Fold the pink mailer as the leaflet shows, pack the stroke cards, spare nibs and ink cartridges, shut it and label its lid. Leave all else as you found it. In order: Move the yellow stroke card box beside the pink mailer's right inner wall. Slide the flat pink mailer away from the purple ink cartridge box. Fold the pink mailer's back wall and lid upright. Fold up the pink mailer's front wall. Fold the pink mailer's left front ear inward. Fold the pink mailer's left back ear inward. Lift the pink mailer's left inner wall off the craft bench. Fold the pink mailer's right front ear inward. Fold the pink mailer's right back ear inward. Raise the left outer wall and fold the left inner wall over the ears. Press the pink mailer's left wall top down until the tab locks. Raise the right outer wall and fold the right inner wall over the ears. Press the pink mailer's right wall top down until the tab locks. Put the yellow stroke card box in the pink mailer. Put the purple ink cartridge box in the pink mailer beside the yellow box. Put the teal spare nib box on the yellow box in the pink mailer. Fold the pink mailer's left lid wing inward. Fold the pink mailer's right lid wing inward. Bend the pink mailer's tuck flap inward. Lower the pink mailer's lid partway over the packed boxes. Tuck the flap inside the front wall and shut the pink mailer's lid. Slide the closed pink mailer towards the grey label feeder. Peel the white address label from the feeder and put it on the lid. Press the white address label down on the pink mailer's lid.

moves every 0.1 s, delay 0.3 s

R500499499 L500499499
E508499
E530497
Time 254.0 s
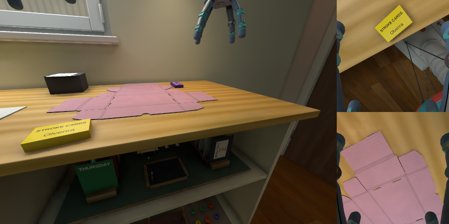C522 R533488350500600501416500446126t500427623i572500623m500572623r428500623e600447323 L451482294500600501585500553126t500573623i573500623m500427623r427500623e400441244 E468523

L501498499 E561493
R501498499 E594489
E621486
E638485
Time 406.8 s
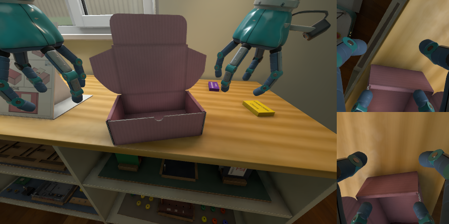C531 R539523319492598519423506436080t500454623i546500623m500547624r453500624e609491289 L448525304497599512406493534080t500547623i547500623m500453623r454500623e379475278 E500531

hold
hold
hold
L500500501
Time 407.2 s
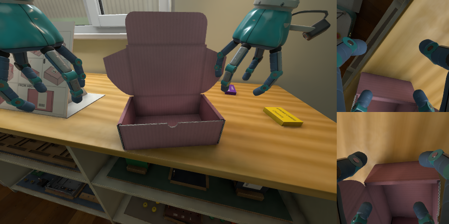C531 R539524319492598519423506436080t500454623i546500623m500547624r453500624e610491286 L448525304497599512406494534080t500547623i547500623m500453623r454500623e380475278 E500531

hold
hold
hold
hold
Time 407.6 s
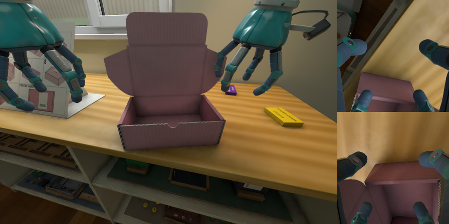C531 R539523319492598519423506436080t500454623i546500623m500547624r453500624e610491286 L448525304497599512406493534080t500547623i547500623m500453623r454500623e380475278 E500531

hold
hold
R525505504509499498500t500491500i509500500m500508500r492500500 B500500500
R550513509518499496500t500483500i517500500m500517500r484500500
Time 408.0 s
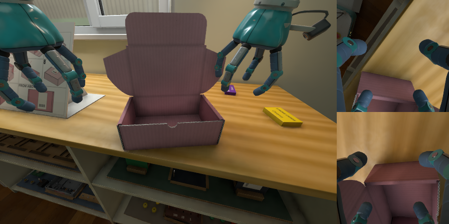C531 R539523319492598519423506436080t500454623i546500623m500547624r453500624e610491286 L448525304497599512406493534080t500547623i547500623m500453623r454500623e380475278 E500531

R559516510521499496500t500484500i516500500r485500500
R557515513520499496500
R556516516516498496500r496500499
R556518516514498496500
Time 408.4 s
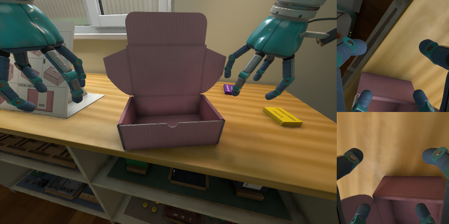C531 R553527323495593536424520438103t500442624i558500624m500558624r442500624e625492275 L448525304497599512406493534080t500547623i547500623m500453623r454500623e379475278 E500531

R556518515518499496500
R551515513521499497500
R530508506514499498500
R509501501
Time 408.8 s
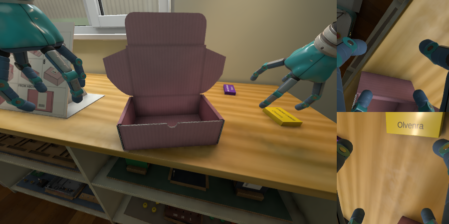C531 R575534330498583555427537442114t500436624i564500624m500563624r436500623e637490260 L448525304497599512406493534080t500547623i547500623m500453623r454500623e380475278 E500531

hold
hold
hold
hold
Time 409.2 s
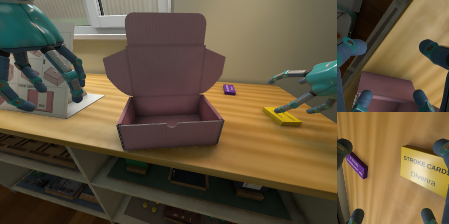C531 R589538334500571571429550450114t500436624i564500624m500564624r436500623e643489248 L448525304497599512406493534080t500547623i547500623m500453623r454500623e380475278 E500531

hold
hold
hold
R500507506502500500500t500506499i496500499m500496499r505500500
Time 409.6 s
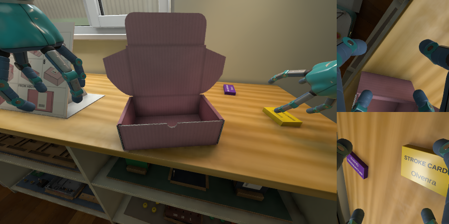C531 R589538334500571571429550450114t500436624i564500624m500564624r436500623e643489248 L448525304497599512406493534080t500547623i547500623m500453623r454500623e380475278 E500531

R500516511504500499500
R500519511t500504500i496500500m500496500r505500500
R500517508t500502500i496500500m500496500r504500500
R500514504m500497500
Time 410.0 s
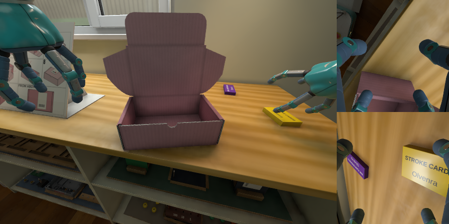C531 R589541336500569572429551451109t500439623i562500623m500561623r438500623e642493249 L448525304497599512406493534080t500547623i547500623m500453623r454500623e380475278 E500531

R500511501i499500500m500499500r501500500
R500506499t500507501i486500501m500486501r515500501
Rt500519500i471500498m500471498r530500498
Rt500499500i503500500m500503500r498500500 L500499500
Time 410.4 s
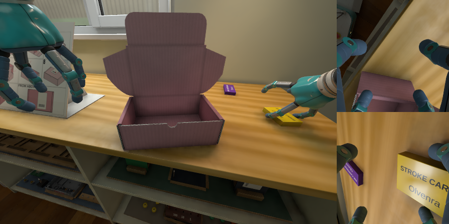C531 R589548339500568573429552452101t500442623i557500623m500557623r443500623e640498250 L448525304497599512406493534080t500547623i547500623m500453623r454500623e380475278 E500531

R500499500i512500499m500512499
Ri514500499m500515499
R501501499i512500498m500513498
Ri512500499m500513499
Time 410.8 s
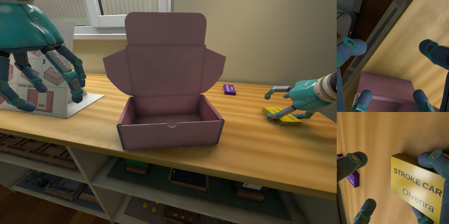C531 R589549339500568573429552452084t500450624i548500624m500547624r455500624e640498250 L448525304497599512406493534080t500547623i547500623m500453623r454500623e380475278 E500531

Ri512500499m500513499
hold
Rt500508500i500500499m500501500r503500500
R501501497t500514500i490500500m500490500r511500500
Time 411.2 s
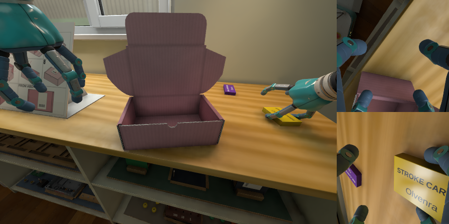C531 R589548340500568573429552452097t500443623i554500623m500553623r444500623e640498250 L448525304497599512406493534080t500547623i547500623m500453623r454500623e380475278 E500531

R501499497i489500500m500489500r511500500
R500498498i488500501m500489500r511500500
R499498497t500503500i493500500r511500500
R500500497t500503500i501500500m500502500r505500500
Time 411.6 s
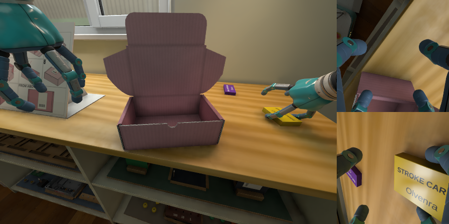C531 R589549339500568573429552452083t500453623i550500623m500550624r450500623e640498250 L448525304497599512406493534080t500547623i547500623m500453623r454500623e380475278 E500531

R501500498t500504500r505500500
R500500498t500505500
Rt500503499i494500499m500494499r506500499
R500500498t500503499i491500499m500491499r508500498
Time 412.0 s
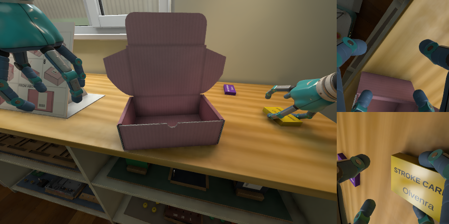C531 R589549338500568573429552452075t500459623i547500623m500547624r460500623e640498250 L448525304497599512406493534080t500547623i547500623m500453623r454500623e380475278 E500531

R500498498m500491499
R500488494
R498478489499500500500r501500500
R486472485495500501500
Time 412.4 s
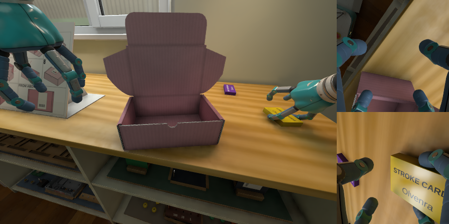C531 R589549338500568573429552452070t500463623i546500623m500546623r467500622e640498249 L448525304497599512406493534080t500547623i547500623m500453623r454500623e380475278 E500531

R473471485490499502500
R458475488488499500500
R447479491490498499500
R442481492493498498500
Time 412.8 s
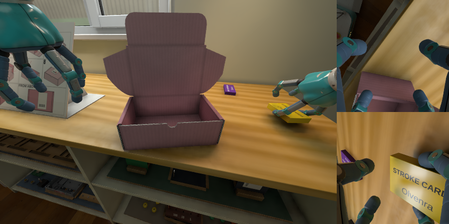C531 R585540333500572569429548449069t500464622i546500623m500546623r469500622e641492252 L448525304497599512406493534080t500547623i547500623m500453623r454500623e379475278 E500531

R442482492496498498500
R441483492501498499500
R442484491504498499500
R442485491506499500500
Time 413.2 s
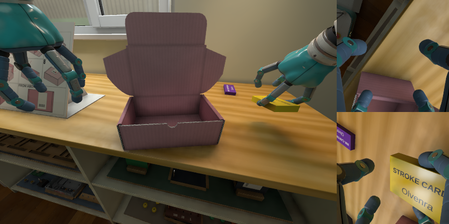C531 R562532328500581559431543441069t500464622i546500623m500546623r469500622e627496271 L448525304497599512406493534080t500547623i547500623m500453623r454500623e380475278 E500531

R441487491508499501500
R441490492507498502500
R441492493505498502500
R441495494503498502500
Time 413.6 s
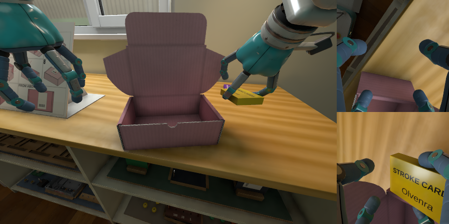C531 R536525324499577564433547443069t500464622i546500623m500546623r469500622e605500286 L448525304497599512406493534080t500547623i547500623m500453623r454500623e380475278 E500531

R440497495501498501500
R442501496499498500500
R448503497499498500500
R469501497
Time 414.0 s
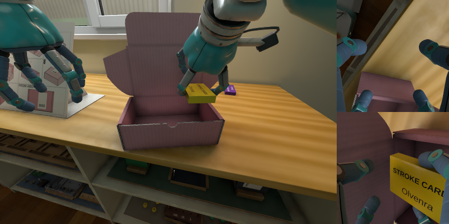C531 R513523322495572569433549444069t500464622i546500623m500546623r469500622e586501293 L448525304497599512406493534080t500547623i547500623m500453623r454500623e380475278 E500531

R491499498
R500499499
hold
hold
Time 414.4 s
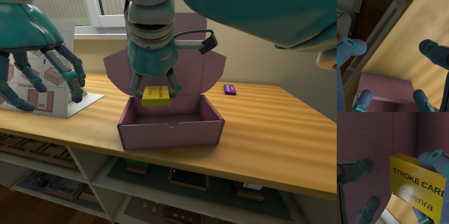C531 R492524320494573568434549442069t500464622i546500623m500546623r469500622e566500294 L448525304497599512406493534080t500547623i547500623m500453623r454500623e380475278 E500531

hold
R500514503
R499529505
R499534503
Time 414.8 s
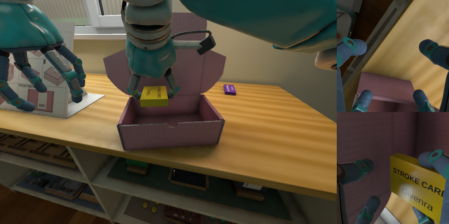C531 R492524320494573568434548442069t500464622i546500623m500546623r469500622e565500294 L448525304497599512406493534080t500547623i547500623m500453623r454500623e380475278 E500531

R499534500
R500530499
R500525499
R500519499
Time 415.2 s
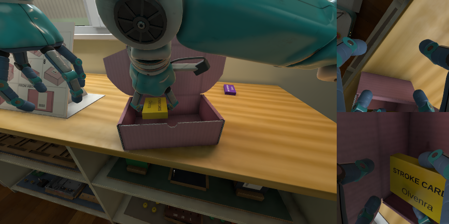C531 R491537322494573568434548442069t500464622i546500623m500546623r469500622e566507292 L448525304497599512406493534080t500547623i547500623m500453623r454500623e380475278 E500531

R500514499
Rt500496501i496500500m500496500r495500501
R500499499t500489501i502500501m500502501r486500502
Rt500485500i506500500m500506500r480500501
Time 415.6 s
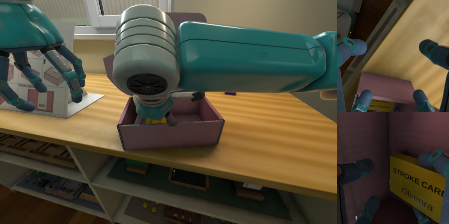C531 R491548322494573568434548442069t500464622i546500623m500546623r469500622e567511290 L448525304497599512406493534080t500547623i547500623m500453623r454500623e380475278 E500531

Rt500488500i506500500m500506500r484500500
Ri505500500
hold
R501497499i503500500m500503500r498500500
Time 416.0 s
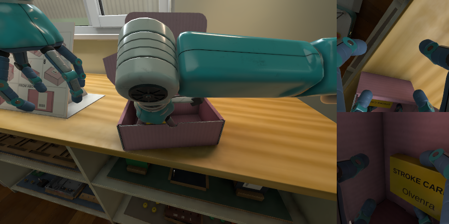C531 R491549322494573568434548442085t500451623i549500623m500549623r454500624e567511290 L448525304497599512406493534080t500547623i547500623m500453623r454500623e380475278 E500531

R501488499i504500500m500503500
R500477500500500500500i502500500
R499467500i500500499m500500499
R500461499i499500500m500499500
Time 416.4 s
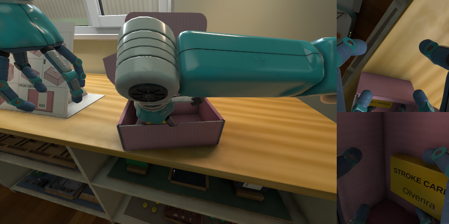C531 R491548322494573568434548442092t500447623i552500623m500552623r448500623e567510290 L448525304497599512406493534080t500547623i547500623m500453623r454500623e380475278 E500531

R501458497
R504459495t500496500i504500500m500504500r496500500
R522464495501502500500
R542469496501504500500i503500500e536471509
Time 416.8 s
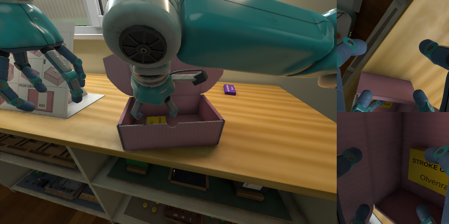C531 R491533322494573568435548442092t500447623i553500623m500553623r448500623e566503293 L448525304497599512406493534080t500547623i547500623m500453623r454500623e380475278 E500531

R553473499501505500500e549453510
R555476502501505500500e552445504
R555480506500506500500e552451495
R556484511500506500500e552467487
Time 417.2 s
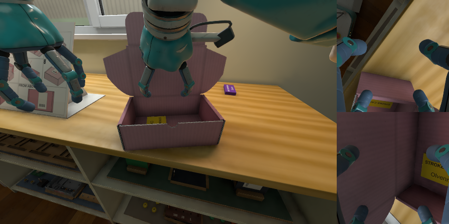C531 R504518320496572569432549445099t500444623i556500623m500556623r444500623e579490297 L448525304497599512406493534080t500547623i547500623m500453623r454500623e379475278 E500531

R555490516501506500500
R554495522501506499500
R550501529501506499500
R546507534501506500500
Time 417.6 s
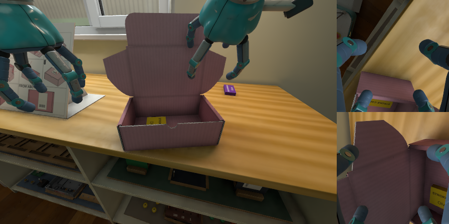C531 R529511324502572570428549451100t500444623i557500623m500557623r444500623e603475292 L448525304497599512406494534080t500547623i547500623m500453623r454500623e380475278 E500531

R541512539502506500500e522510484
R537515543502506499500
R531519545501505499500
R526521546501505500500
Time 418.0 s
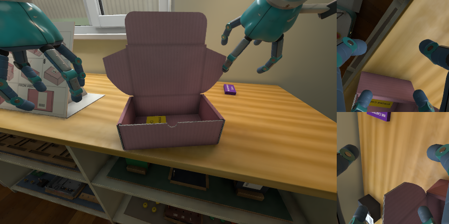C531 R548512336508571570424550458100t500444623i557500623m500557623r444500623e615474285 L448524304497599512406493534080t500547623i547500623m500453623r454500623e380475278 E500531

R522523548501505500500
R518524549501504500500
R514525549501504500500
R512526549501504500500
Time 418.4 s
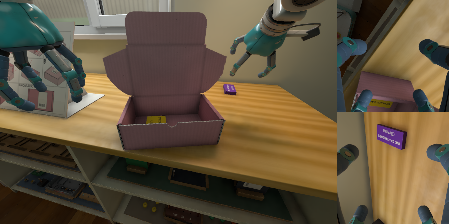C531 R564522359515570570421551466100t500444623i557500623m500557623r444500623e617481284 L448525304497599512406493534080t500547623i547500623m500453623r454500623e380475278 E500531

R509525548501503500500
R506522544502502500500
R502513527
hold
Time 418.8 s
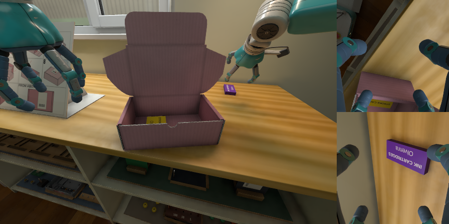C531 R570532379519569570419551471100t500444623i557500623m500557623r444500623e608486288 L448525304497599512406493534080t500547623i547500623m500453623r454500623e380475278 E500531

R498498500500500500500
hold
hold
R501507506500501500500t500506500i497500500m500496500r503500500
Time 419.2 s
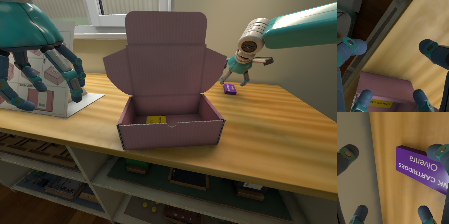C531 R572538392520568570419551473100t500444623i557500623m500557623r444500623e598490292 L448525304497599512406493534080t500547623i547500623m500453623r454500623e380475278 E500531

R504515512t500507500i495500500m500495500r505500500
R504518512m500495500
R503516508t500502500i495500500m500496500r504500500
R501514503m500497500r503500500
